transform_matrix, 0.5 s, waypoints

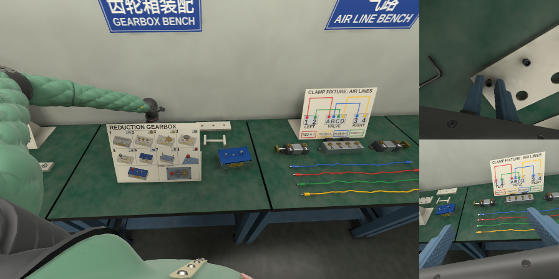R 421 -582 1373, 77 40 -50, 46 -89 1, 110. L 755 537 848, 0 0 -100, -45 -89 0, 18. Base. Head 16 47. Camera 136 22 1591, 65 19 -74, 28 -96 0
right matrix: 0.439 0.461 0.771 0.421 0.237 -0.888 0.395 -0.582 0.867 0.009 -0.499 1.373; gripper: 0.110
left matrix: 0.893 -0.449 0.001 0.755 -0.449 -0.893 0.001 0.537 0.000 -0.001 -1.000 0.848; gripper: 0.018
base: 0.000 0.000 0.000
head: 0.279 0.820

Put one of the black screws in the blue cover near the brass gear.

right matrix: 0.438 0.461 0.772 0.421 0.237 -0.888 0.395 -0.582 0.867 0.009 -0.498 1.373
left matrix: 0.893 -0.449 0.000 0.755 -0.449 -0.893 0.001 0.537 0.000 -0.001 -1.000 0.859; gripper: 0.000
head: 0.278 0.820
